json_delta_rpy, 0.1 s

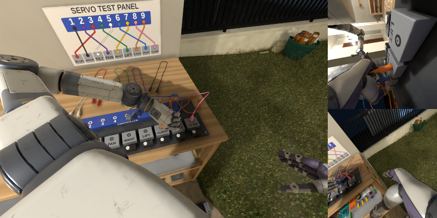R 425 -144 106, -21 82 -53, 98 15 -15, 96, tips 15 -12 123, 21 106 124, 4 106 125, -13 107 122, -28 104 102. L 404 214 49, 73 -41 -55, 46 89 -5, 0, tips 16 -36 106, 18 -57 109, 7 -45 63, -10 -43 56, -22 -42 51. Base. Head 40 50. Camera 108 48 526, 49 41 -77, 64 -77 0

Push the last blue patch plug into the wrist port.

{"left": {"position": {"x": 0.1, "y": -0.2, "z": -2.3}}}
